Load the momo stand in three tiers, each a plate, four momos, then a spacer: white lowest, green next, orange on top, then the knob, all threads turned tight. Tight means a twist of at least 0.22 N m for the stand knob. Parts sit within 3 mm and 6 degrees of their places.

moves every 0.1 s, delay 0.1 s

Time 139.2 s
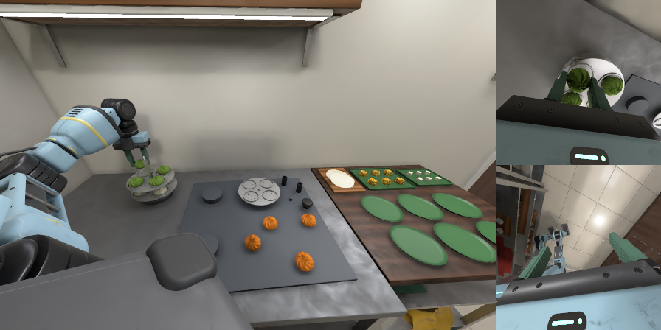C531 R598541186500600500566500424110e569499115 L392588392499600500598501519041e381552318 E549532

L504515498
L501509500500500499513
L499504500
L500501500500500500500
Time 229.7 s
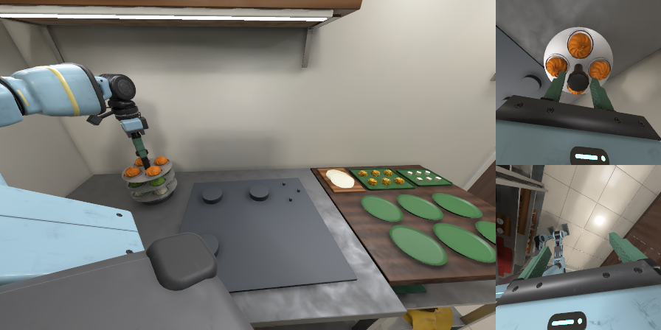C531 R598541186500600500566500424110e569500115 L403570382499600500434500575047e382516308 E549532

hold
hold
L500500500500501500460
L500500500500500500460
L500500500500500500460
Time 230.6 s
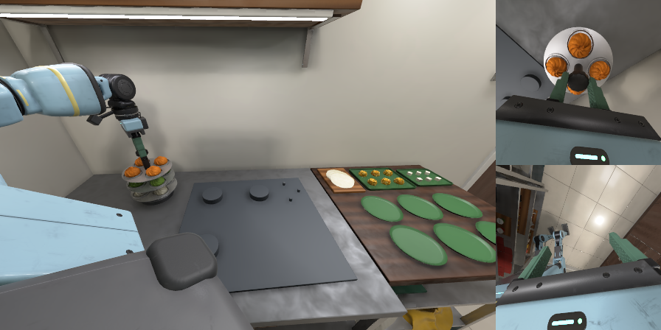C531 R598541186500600500566500424110e569500115 L403570382499600500435500576036e382516308 E549532

L500501500500556500500
L500501500500558500500
L500501500500559500500
L500501500500559500500
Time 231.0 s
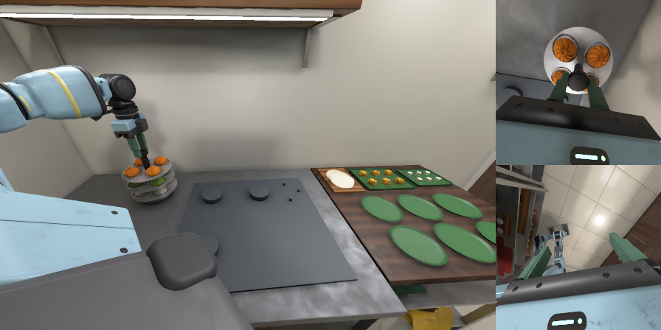C531 R598541186500600500566500424110e569500115 L403570382499600500506500600036e381519308 E549532

L500501500500558500500
L500501500500558500500e498512503
L500501500500558500500
L500501500500559500500
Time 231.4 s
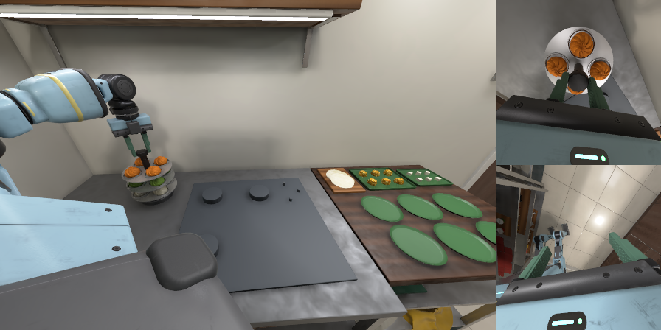C531 R598541186500600500566500424110e569500115 L403570382499600500580501559036e380523309 E549532

L500501499500559500500
L500501499500559500500
L500501499499559500500
L500501499499558500500
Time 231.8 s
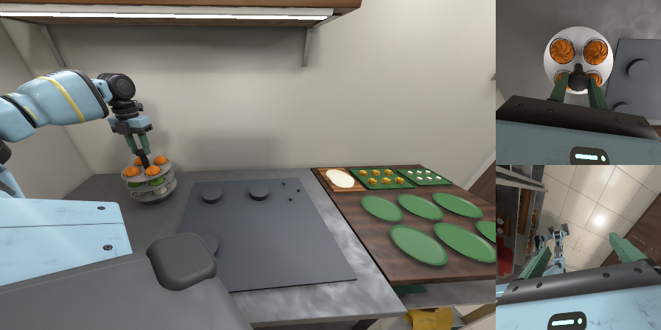C531 R598540186500600500566500425110e569500115 L403569382499600500597501476036e379526310 E549532

L500501499500558500500
L500502499500558500500
L500502499499559500500
L500502499499559500500
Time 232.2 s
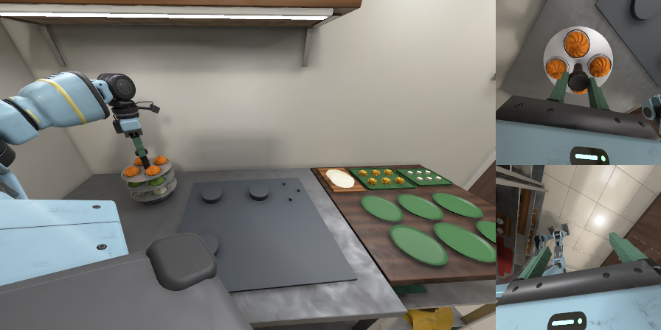C531 R598541186500600500566500424110e569500115 L403569382499600500545501410036e379528310 E549532

L499502499500559500500
L499502499500558500500
L499502499500558500500
L499502499500559500500e499507502
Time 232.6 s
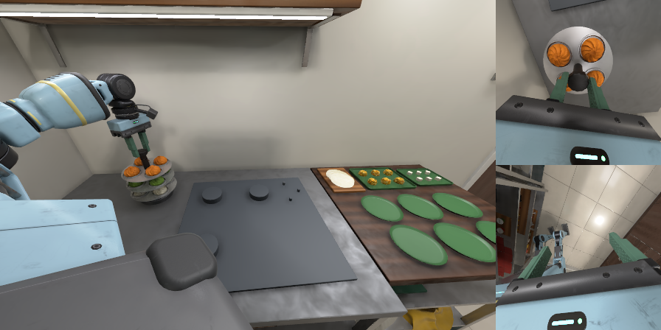C531 R598541186500600500566500425110e569500115 L403569382499600500460500409036e378530311 E549532

L499502499500559500500
L499502499500556500500
L499502499500543500500
L499502499500527500511
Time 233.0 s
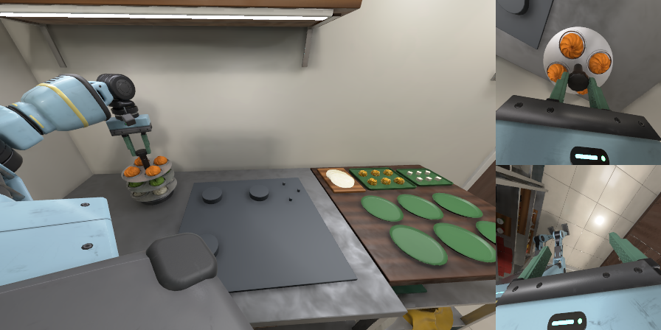C531 R598541186500600500566500424110e569500115 L403570382499600500404499471036e378532311 E549532

L500501499500514500500
L500501500
hold
L500500500500496500500
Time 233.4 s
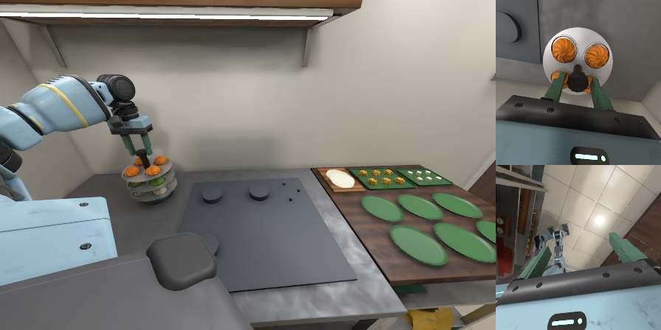C531 R598541186500600500566500424110e569500115 L403570382499600500400499497047e378532311 E549532

L500499500500477500500
L500499500500456500500
L500499500500446500500
L501500501500444500500e501500502
